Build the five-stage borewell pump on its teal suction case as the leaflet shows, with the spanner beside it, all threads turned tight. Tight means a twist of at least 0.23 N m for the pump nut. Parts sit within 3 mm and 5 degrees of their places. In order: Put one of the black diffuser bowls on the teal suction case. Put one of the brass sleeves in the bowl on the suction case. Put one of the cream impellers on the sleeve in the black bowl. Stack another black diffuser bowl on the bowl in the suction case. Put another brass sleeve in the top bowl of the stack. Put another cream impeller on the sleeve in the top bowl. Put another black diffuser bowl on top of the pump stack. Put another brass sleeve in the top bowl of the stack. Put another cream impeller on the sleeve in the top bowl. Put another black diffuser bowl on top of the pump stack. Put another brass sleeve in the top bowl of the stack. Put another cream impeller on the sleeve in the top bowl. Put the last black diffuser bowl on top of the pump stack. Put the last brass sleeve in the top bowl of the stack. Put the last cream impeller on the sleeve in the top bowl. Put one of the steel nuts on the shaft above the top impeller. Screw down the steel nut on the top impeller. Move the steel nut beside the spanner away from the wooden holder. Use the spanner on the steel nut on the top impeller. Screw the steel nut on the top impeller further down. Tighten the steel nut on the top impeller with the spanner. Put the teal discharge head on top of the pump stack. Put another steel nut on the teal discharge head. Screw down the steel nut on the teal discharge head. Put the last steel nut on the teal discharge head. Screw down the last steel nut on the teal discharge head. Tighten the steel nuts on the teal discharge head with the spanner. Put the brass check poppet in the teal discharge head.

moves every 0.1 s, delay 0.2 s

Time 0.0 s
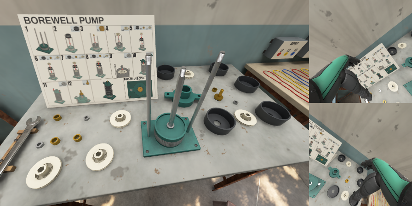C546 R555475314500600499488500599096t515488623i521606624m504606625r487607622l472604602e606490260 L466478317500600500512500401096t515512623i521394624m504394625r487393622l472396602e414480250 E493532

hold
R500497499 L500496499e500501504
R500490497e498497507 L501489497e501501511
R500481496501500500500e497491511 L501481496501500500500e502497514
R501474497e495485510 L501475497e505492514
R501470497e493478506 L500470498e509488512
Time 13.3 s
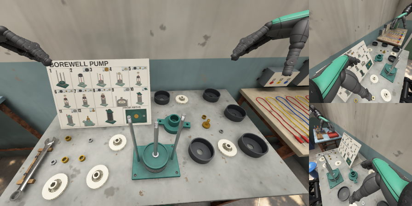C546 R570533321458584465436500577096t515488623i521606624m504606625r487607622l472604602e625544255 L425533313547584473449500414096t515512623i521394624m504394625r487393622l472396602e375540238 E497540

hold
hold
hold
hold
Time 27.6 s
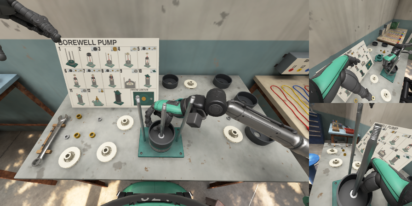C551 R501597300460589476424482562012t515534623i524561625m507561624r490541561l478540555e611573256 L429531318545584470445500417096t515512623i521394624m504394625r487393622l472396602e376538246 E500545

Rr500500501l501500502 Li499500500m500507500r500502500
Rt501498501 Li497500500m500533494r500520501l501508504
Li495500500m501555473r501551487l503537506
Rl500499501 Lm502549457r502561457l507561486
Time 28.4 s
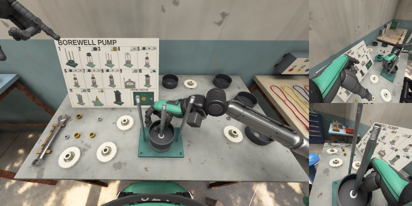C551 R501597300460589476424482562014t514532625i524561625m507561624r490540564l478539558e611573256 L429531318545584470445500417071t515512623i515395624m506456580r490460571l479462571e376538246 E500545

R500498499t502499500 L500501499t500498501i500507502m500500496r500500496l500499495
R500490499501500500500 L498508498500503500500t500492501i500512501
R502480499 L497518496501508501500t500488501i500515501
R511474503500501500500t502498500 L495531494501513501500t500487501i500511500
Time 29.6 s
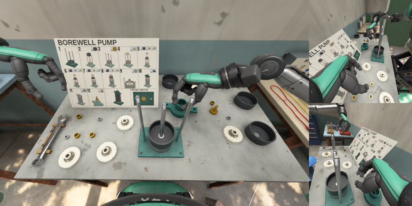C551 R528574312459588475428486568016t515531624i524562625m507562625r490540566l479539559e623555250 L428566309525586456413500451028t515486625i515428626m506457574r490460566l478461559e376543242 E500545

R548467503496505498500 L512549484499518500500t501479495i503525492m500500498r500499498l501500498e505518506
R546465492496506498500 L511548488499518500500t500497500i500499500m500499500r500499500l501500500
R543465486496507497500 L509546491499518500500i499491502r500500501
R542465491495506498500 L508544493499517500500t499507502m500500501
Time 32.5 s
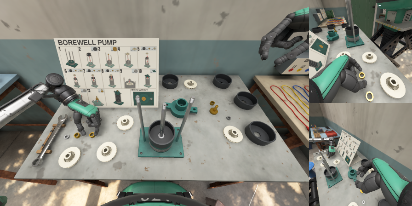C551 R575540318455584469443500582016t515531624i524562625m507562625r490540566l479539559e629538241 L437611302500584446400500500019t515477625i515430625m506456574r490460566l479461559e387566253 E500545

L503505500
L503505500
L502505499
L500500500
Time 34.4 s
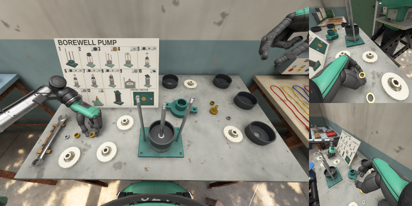C551 R575540318455584469443500582016t515531624i524562625m507562625r490540566l479539559e629538241 L438613301500584446400500500008t516470625i515437626m506457574r490460566l479461559e387567253 E500545

Lt500492497i501508497m500500497r500500497
Lt500492498i501508498m500500497r500500497l501500498
Lm500500497l501499498
Lm500500497r500500497l501499498
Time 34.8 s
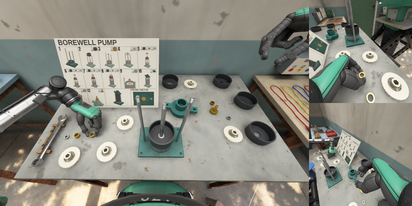C551 R575540318455584469443500582016t515531624i524562625m507562625r490540566l479539559e629538241 L438613301500584446400500500007t516469624i515438625m506456571r490460562l479460557e387567253 E500545

Lm500500497l500500498
L500499500m500500497r500499497l500500498
L502493500
L505484500m500500497l500499498
L516475500501501501500
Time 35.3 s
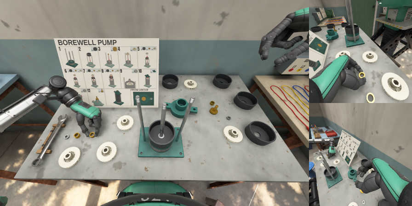C551 R575540318455584469443500582016t515531624i524562625m507562625r490540566l479539559e629538241 L438613301500584445400500500007t515469624i515438626m506456566r490460558l479460553e387567253 E500545

L528469500m500499498r499499499
L538465500501501500500
L542463500502501499500
L544462501r500499499
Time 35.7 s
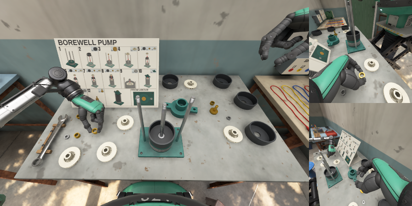C551 R575540318455584469442500582016t515531624i524562625m507562625r490540566l479539559e629538241 L448601301499585447400499501007t515469624i515438626m507455563r490459557l478459552e388566256 E500545

L545462501502501500500
L545463503501501500500
L546464505501501500500
L546465509500502499500
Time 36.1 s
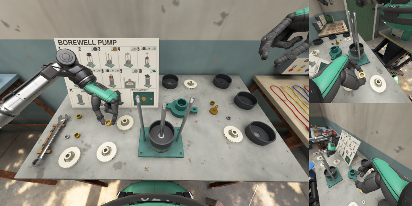C551 R575540318455584469442500582016t515531624i524562625m507562625r490540566l479539559e629538241 L466586302498586449400499503007t515469624i515438626m507455563r490458556l478459551e396568266 E500545

L547467512499502499500
L546468511498502500500e536490536
L546466506498502500500t501491497r500499500
L543463498t501489497i502511497l500499500
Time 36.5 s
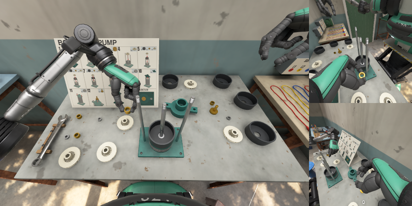C551 R575540318455584469442500582016t515531624i524562625m507562625r490540566l479539559e629538241 L485572306496585448400499506007t515469624i515438626m507455563r490458556l478459551e410566281 E500545

L540460490499501500500t501492498i502508498r500499499
L535461484499501500500i501508497
L531464482499501500500
L522475483
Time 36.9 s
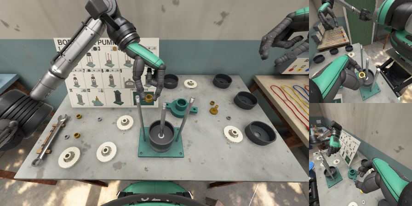C551 R575539318455584469442500582016t515531624i524562625m507562625r490540566l479539559e629538241 L501556303495584446400499508007t516469624i516438626m507455563r490457556l478458551e423560291 E500545

L514486485i501508498
L506495489
L502499493
L500501496
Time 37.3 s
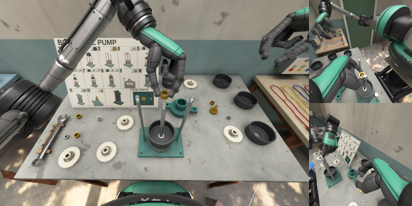C551 R575539318455584469442500582016t515531624i524562625m507562625r490540566l479539559e629538241 L508549297495584446400499509007t516469624i515438625m507455563r490457556l478458551e427557294 E500545

hold
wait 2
L499500499
L499502497
L499503496
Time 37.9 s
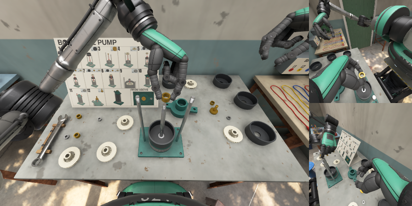C551 R575539318455584469443500582016t515531624i524562625m507562625r490540566l479539559e629538241 L508550296495584446400499509007t516469624i515438625m507455563r490457556l478458551e427558293 E500545

L499504496
L499503496
L499504497
L499505498
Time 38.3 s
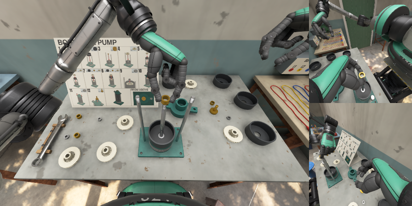C551 R575539318455584469443500582016t515531624i524562625m507562625r490540566l479539559e629538241 L508551295495584446400499508007t516469624i515438625m507455563r490457556l478458551e426559292 E500545

L499506499
L499506500
L500505500
L500505500
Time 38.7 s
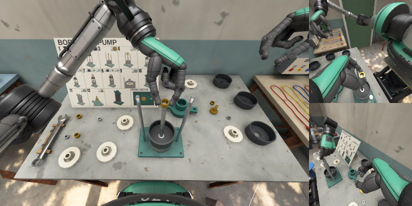C551 R575539318455584469443500582016t515531624i524562625m507562625r490540566l479539559e629538241 L508553294495584446400499509007t516469624i515438625m507455563r490457556l478458551e425560292 E500545

L500505500
L500506500
L500506500
L500505499
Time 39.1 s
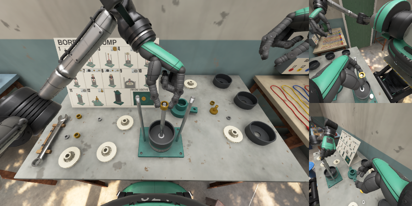C551 R575539318455584469443500582016t515531624i524562625m507562625r490540566l479539559e629538241 L508555294495584446400499508007t516469624i515438625m507455563r490457556l478458551e425561291 E500545

hold
hold
hold
L500508500
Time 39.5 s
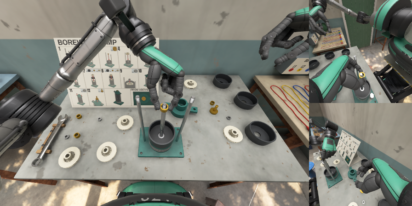C551 R575539318455584469443500582016t515531624i524562625m507562625r490540566l479539559e629538241 L508557294495584446400499509007t516469624i515438625m507455563r490457556l478458551e424562290 E500545

L500518500
L499527500
L499532499t500491497i501509497
L499534499t501489497i502511497
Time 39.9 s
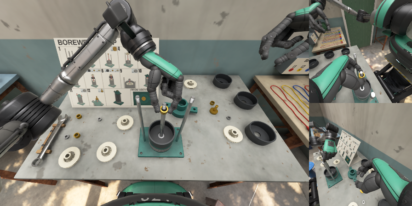C551 R575539318455584469443500582016t515531624i524562625m507562625r490540566l479539559e629538241 L508562294495584446400499508007t515469624i515438625m507455563r490457556l478458551e424564289 E500545

L500535499t501487496i502513496
L500534499t502485496i502514495
L500534499t503484495i503516494e494510490
L499534499t503482494i503518493
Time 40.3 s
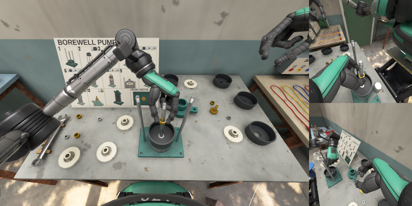C551 R575539318455584469443500582016t515531624i524562625m507562625r490540566l479539559e629538241 L508576294495584446400499509007t515469624i515438625m507455563r490457556l478458551e422570285 E500545

L499534499i503517494
L500529499
L500522500t502486496i502514496
L500512500i502514495
